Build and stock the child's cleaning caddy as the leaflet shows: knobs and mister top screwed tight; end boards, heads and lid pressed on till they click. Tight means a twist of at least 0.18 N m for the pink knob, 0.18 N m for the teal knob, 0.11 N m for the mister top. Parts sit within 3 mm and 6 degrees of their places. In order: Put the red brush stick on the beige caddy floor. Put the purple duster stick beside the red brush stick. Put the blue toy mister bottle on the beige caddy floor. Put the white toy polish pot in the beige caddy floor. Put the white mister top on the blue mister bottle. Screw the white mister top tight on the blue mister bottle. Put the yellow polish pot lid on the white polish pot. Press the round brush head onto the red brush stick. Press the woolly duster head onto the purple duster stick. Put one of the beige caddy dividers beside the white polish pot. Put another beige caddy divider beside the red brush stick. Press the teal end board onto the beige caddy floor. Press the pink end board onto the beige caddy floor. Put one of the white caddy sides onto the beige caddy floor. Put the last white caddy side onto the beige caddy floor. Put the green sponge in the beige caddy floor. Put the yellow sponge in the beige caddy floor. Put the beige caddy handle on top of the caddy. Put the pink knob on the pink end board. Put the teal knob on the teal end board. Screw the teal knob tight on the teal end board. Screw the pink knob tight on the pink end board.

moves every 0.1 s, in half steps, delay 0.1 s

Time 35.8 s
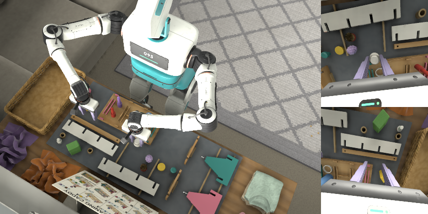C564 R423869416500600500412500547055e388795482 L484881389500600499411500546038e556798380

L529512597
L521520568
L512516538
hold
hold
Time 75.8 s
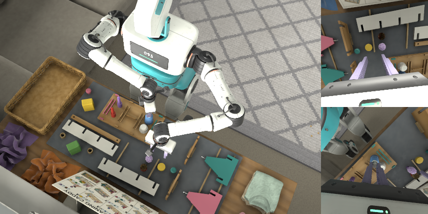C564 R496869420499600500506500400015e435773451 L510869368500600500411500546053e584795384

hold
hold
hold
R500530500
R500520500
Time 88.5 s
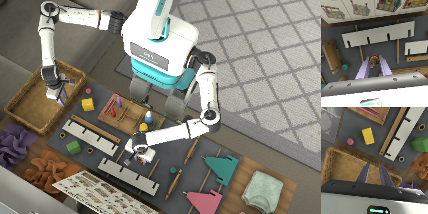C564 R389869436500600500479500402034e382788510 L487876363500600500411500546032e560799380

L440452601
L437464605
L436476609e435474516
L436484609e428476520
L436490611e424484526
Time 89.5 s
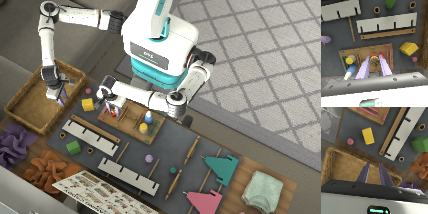C564 R389869436499600500479500402034e382788509 L454863421501600500411501546032e522787393

L486508524
hold
hold
hold
hold
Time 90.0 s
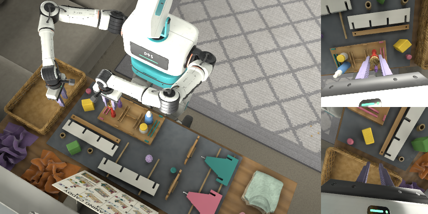C564 R389869436500600500479500402034e382788509 L450865427500600500411500546032e517788396

L500514498
L502524498
L502524500
L500520500
L500520498
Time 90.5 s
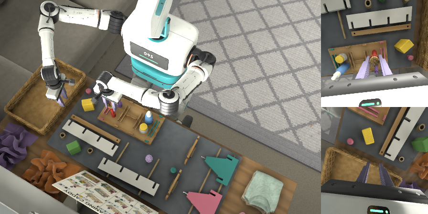C564 R389869436500600500479500402034e382788510 L450868427500600500411500546032e517790395

L502522498
L502518500
hold
hold
L500508498
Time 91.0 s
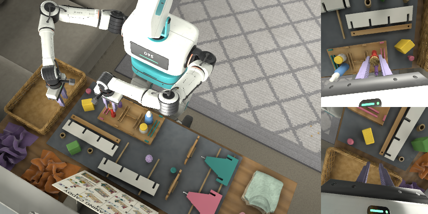C564 R389869436499600500479500402034e382788510 L450870427500600500411500546032e517791395

L502502498502500498516
hold
L500502500500500500500
hold
hold
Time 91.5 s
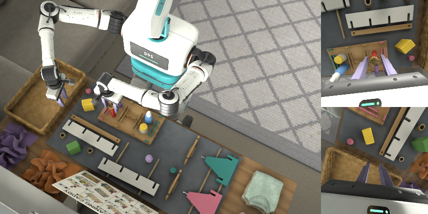C564 R389869436500600500479500402034e382788510 L450870427500600501411500546048e517791395

hold
L500472500
L500446498
L506440491
L517448479500500500514
L537462453
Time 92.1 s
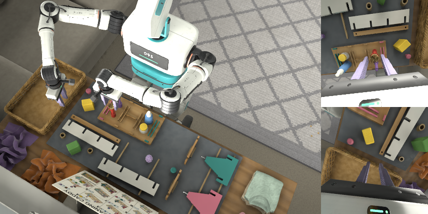C564 R389869436500600500479500402034e382788510 L451861426500600500411500546048e519787395

L558478427e572488465
L571498412e585498460
L577512405
L578524403
L578532403
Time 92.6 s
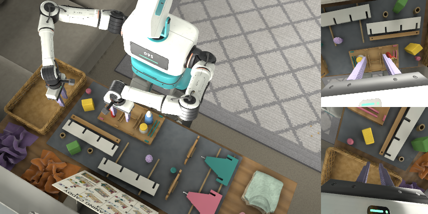C564 R389869436500600500479500402034e382788510 L466857406500600501411499546062e539786386

L577536405
L575538404e579524487
L575544406e576524493
L572544410498502500500e566526497
L560540425
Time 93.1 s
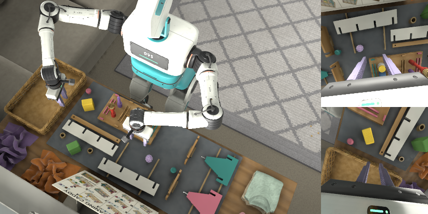C564 R389869436500600500479500402034e382788510 L488867380500600501411499546062e563794381

L543536444
L524534468
L509530488
L503518497
hold
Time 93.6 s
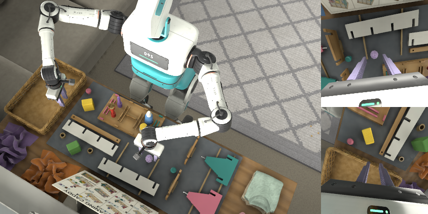C564 R389869436500600500479500402034e382788510 L498877367500600501412499547062e571799380

hold
hold
hold
L500518502500498500500
L500538502
L500548502
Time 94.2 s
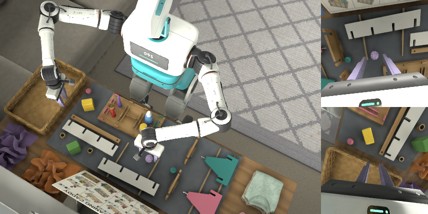C564 R389869436500600500479500402034e382788510 L498879367500600500411500547062e571800380

L498548500
L500540500
L500528500
L500514500
L500504500
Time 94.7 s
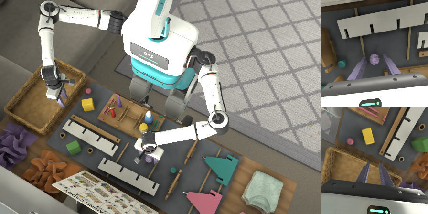C564 R389869436500600500479500402034e382788510 L498890367500600501411500546062e570806380

L500500500498500500500
L500500500498500500461
hold
hold
hold
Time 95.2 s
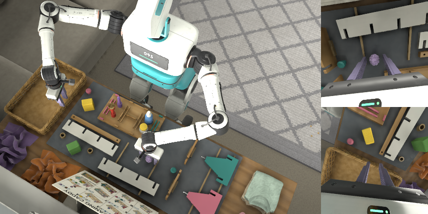C564 R389869436500600500479500402034e382788510 L498891367500600500411500546062e570806380

hold
hold
hold
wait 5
L496484507
L490466518
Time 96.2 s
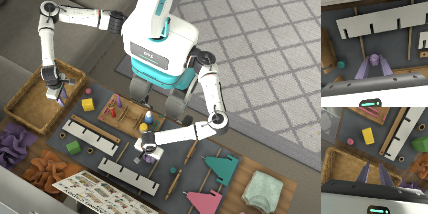C564 R389869436500600500479500402034e382788510 L498891367500600500411500546035e570806380

L476450544e487468501
L462440569
L454434586
L450434593
L449438597502500500500
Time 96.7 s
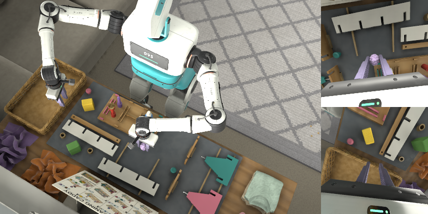C564 R389869436500600500479500402034e382788509 L491879379500600499411501546035e564798380

L447442599e440460511
L446446601
L444452602
L443460604
L443468606
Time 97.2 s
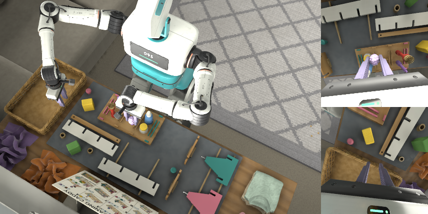C564 R389869436500600500479500402034e382788509 L475861409500600499411501546035e546788384

L441480608e411478541
L441494606e413480548
L451510589
L464518568
L482514535
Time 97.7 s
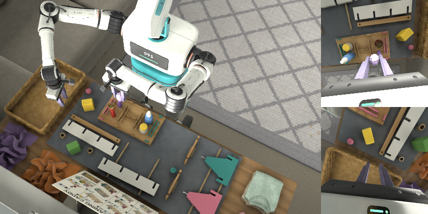C564 R389869436500600500479500402034e382788509 L460857437501600499411501546035e521782396

L494506509
hold
hold
hold
L500512500
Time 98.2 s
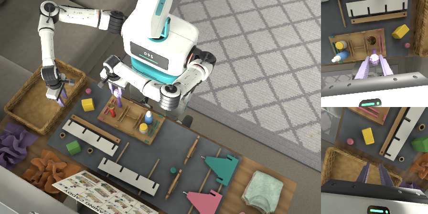C564 R389869436500600500479500402034e382788509 L458859442500600500411500546035e518783398

L500524500
L500524500
L500518500
L502520500
L502522498
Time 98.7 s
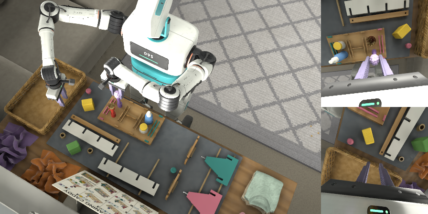C564 R389869436500600500479500402034e382788510 L458863442500600500411500546035e517785397

L500518498
hold
hold
L502508500
L502502500500500500515
L500500498
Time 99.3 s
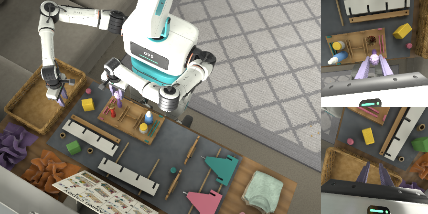C564 R389869436500600500479500402034e382788510 L458864442500600500411500546035e517786397

hold
L500500500
hold
hold
hold
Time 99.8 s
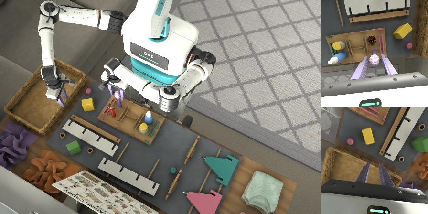C564 R389869436500600500479500402034e382788510 L458864442500600500411500546050e517786397

hold
L502464498
L508428494
L522416484
L541422472500500500485
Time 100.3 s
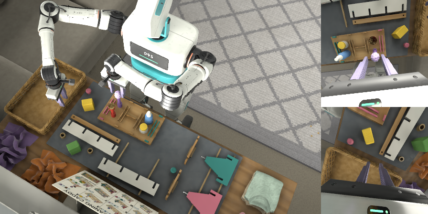C564 R389869436500600500479500402034e382788510 L458856441499600500411500546050e519782397

L568438454
L589458440500502498500e599484461
L604482431e614498460
L609502428e623516462
L611518427e628530470
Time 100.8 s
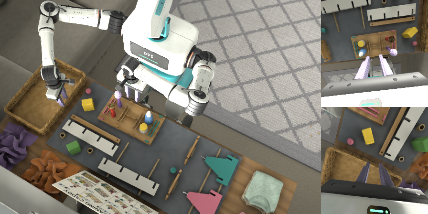C564 R389869436500600500479500402034e382788510 L481842426499600500412499547035e543777388

L611528427
L609534426
L607540428498502498500
L606546430e627552521
L606550430e623548536
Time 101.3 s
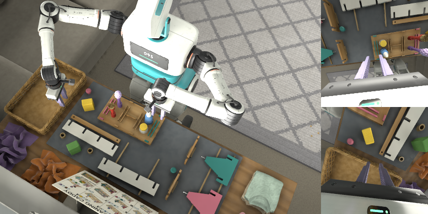C564 R389869436500600500479500402034e382788510 L511850406498600500412499548035e580789384

L604552431
L604556431500502498500
L602560431
L599560432
L587556444
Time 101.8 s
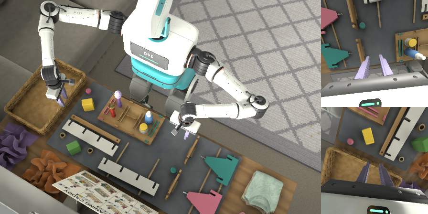C564 R389869436500600500479500402034e382788510 L539865387498600501412498548035e612804398

L568550454
L542544470
L519536488498502498500
L505520497
hold
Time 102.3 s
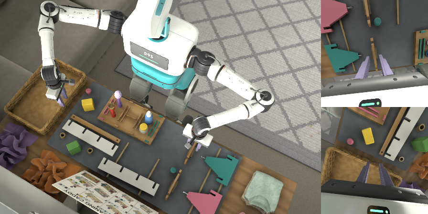C564 R389869436500600500479500402034e382788510 L552877379499600501413499549035e622809408

hold
hold
hold
L498516498498498500500
L498532500
L500540502
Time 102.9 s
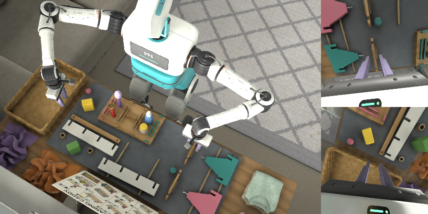C564 R389869436500600500479500402034e382788510 L552878378500600500413500549035e621809408

L500540500
L500532498
L500524500
hold
L500502500
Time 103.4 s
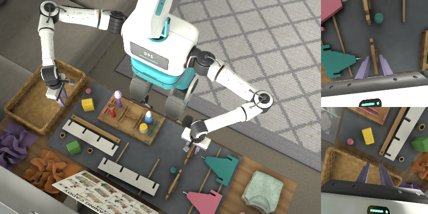C564 R389869436500600500479500402034e382788510 L552888378500600500413500548035e621810407

hold
L500500500500500498465
hold
L500500500500500500500
hold
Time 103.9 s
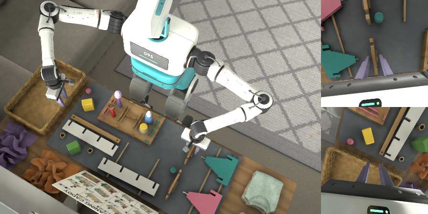C564 R389869436500600500479500402034e382788510 L552888378501600500413501548035e620810407

hold
hold
hold
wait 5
L500474500
L498446502
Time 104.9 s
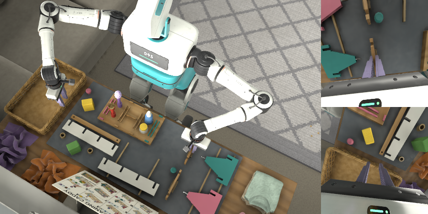C564 R389869436500600500479500402034e382788510 L552888378500600500413500548008e621810407

L484436509
L467436519e480482479
L441430534e462474461
L419426547e445464446
L408430555500498500500e424462438
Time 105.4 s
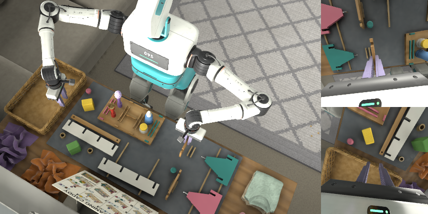C564 R389869436499600500479500402034e382788509 L542869384500600499412501548008e617806402

L403434556502498500500e409454438
L398444559
L396450560
L391460563502498502500
L389472565e375456474
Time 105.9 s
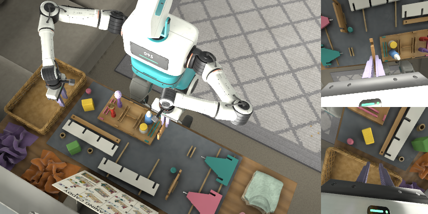C564 R389869436499600500479500402034e382788509 L514852400501600499412501547008e590794386

L394492562e376464486
L401514557e384482494
L416542546502498502500e402504496
L434568536e423522497
L458592523
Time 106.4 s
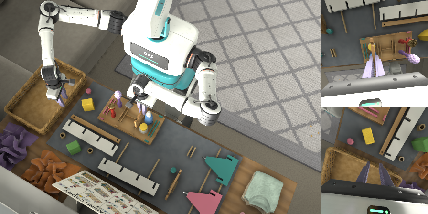C564 R389869436499600500479500402034e382788509 L490854415502600499411502546008e557787383

L475606511
L489594504
L496568499
L500534500
L502510500
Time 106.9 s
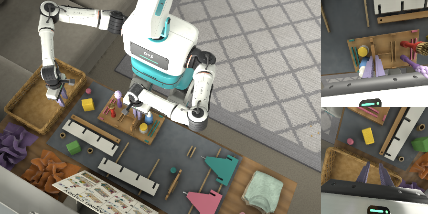C564 R389869436500600500479500402034e382788510 L484879419501600500411501546008e547798381

L500502498
hold
hold
hold
L500510502
L502520502500502502500
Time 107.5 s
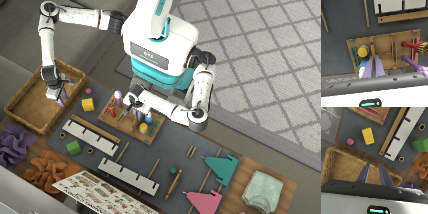C564 R389869436500600500479500402034e382788510 L484879418500600500411500546008e547799381

L502522500
L500518498
hold
L500502500498500500500
hold
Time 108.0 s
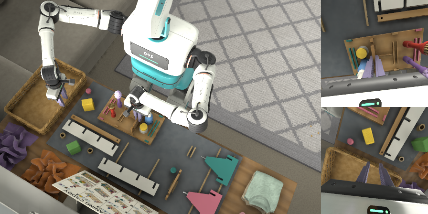C564 R389869436500600500479500402034e382788510 L484884419500600500412500547008e547802381

hold
L500502500500500502516
hold
hold
hold
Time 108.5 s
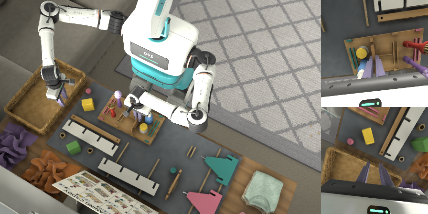C564 R389869436500600500479500402034e382788510 L484884419499600500412500547008e547802381

hold
hold
L501468496
L504436491e516458504
L514424474
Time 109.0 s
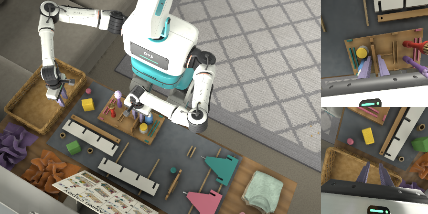C564 R389869436500600500479500402034e382788510 L484881418499600499412499547024e548800381

L525428454500500498511
L540442425500500498500
L551458403
L557476392
L558492388
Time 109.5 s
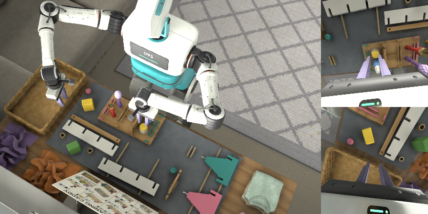C564 R389869436500600500479500402034e382788510 L492864402499600499412499547035e565793381

L559506386e568514509
L561514387498502498500e555512510
L560518389
L558524388
L558528388
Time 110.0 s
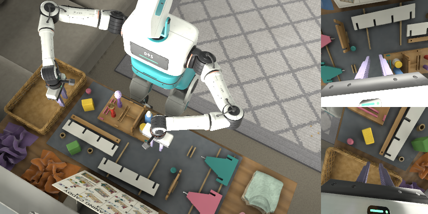C564 R389869436500600500479500402034e382788510 L509865371499600500412499548035e583798383

L558532390
L555534394498500500500
L549536400
L538534424498502500500
L524526450
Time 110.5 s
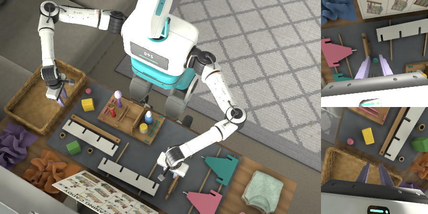C564 R389869436500600500479500402034e382788510 L525873341499600501412499548035e587804384

L510514476
hold
hold
hold
hold
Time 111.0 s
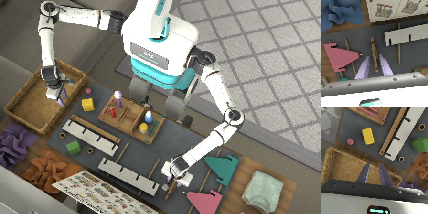C564 R389869436500600500479500402034e382788510 L528877335499600500413499549035e586805383

L498526500e493502496
L498550500
L498550500
L498540500
L498522500
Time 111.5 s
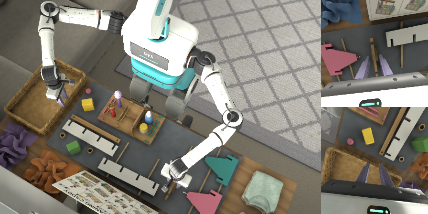C564 R389869436500600500479500402034e382788510 L527885335500600500413500548035e585807383

hold
L500500500
L500500500500500498465
hold
hold
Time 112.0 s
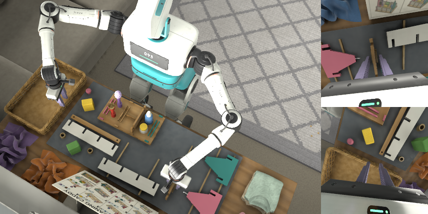C564 R389869436500600500479500402034e382788510 L527888335500600500413500549035e584809382

hold
hold
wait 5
L500474500
L500448502
L491436512
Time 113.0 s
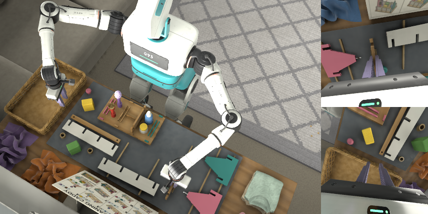C564 R389869436500600500479500402034e382788510 L527886335501600500413500549008e584808382

L479438530500500500500
L463436555
L447436578
L438442593e486470499
L435448596e478470497
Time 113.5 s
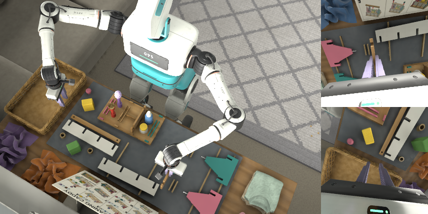C564 R389869436500600500479500402034e382788510 L519868346500600499412501548008e585801383

L433456597502498500500e468472495
L432462599e458472495
L431464603
L429468603
L429476603
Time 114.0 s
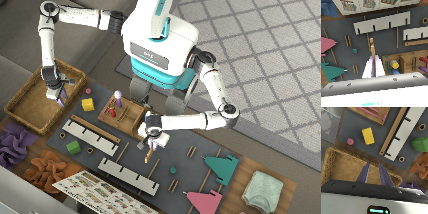C564 R389869436500600500479500402034e382788509 L501856374501600499412501547008e575793382

L429482603
L429488605e417474506
L429496605502498500500e413474511
L429508603e411484515
L430522601e408496518
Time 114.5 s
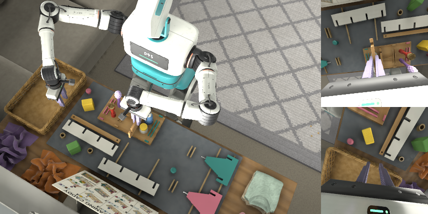C564 R389869436499600500479500402034e382788509 L482852403501600499412501547008e553786383

L436540592e412510519
L445558580e419518521
L460578561
L473590539502500502500
L485582519
